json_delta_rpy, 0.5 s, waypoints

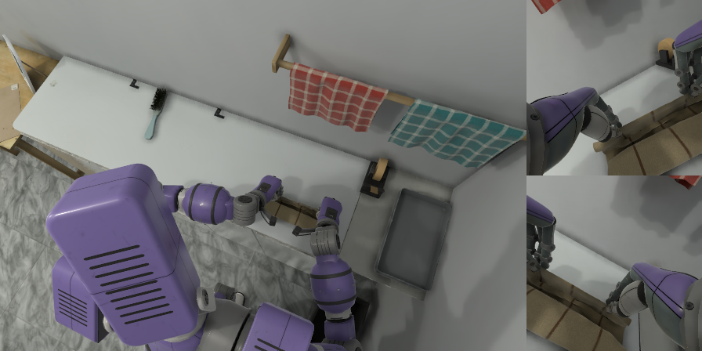R 455 -173 864, 14 13 -98, 99 -1 14, 0, tips 15 40 125, 22 50 126, 4 50 125, -13 47 122. L 457 -14 863, 14 -14 -98, -99 1 -14, 0, tips 15 -41 125, 21 -52 126, 4 -50 125, -13 -46 122. Base. Camera 144 -190 1965, 30 21 -93, 39 -92 -8

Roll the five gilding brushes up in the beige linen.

{"right": {"position": {"x": -21.3, "y": 1.4, "z": -0.4}, "rotation": {"roll": 0.0, "pitch": -3.5, "yaw": 0.3}, "thumb": {"thumb_x": 1.4, "thumb_y": 18.0, "thumb_z": -6.6}, "index": {"index_x": -2.3, "index_y": -11.0, "index_z": -4.1}, "middle": {"middle_x": 0.3, "middle_y": -3.4, "middle_z": -1.6}, "ring": {"ring_x": 0.0, "ring_y": 0.7, "ring_z": 0.0}}, "left": {"position": {"x": -21.6, "y": -0.3, "z": 0.6}, "rotation": {"roll": 0.1, "pitch": -3.3, "yaw": 0.1}, "thumb": {"thumb_x": 2.0, "thumb_y": -16.3, "thumb_z": -6.1}, "index": {"index_x": -1.7, "index_y": 12.5, "index_z": -5.3}, "middle": {"middle_x": 0.4, "middle_y": 3.7, "middle_z": -1.8}, "ring": {"ring_x": 0.0, "ring_y": -0.7, "ring_z": 0.0}}}
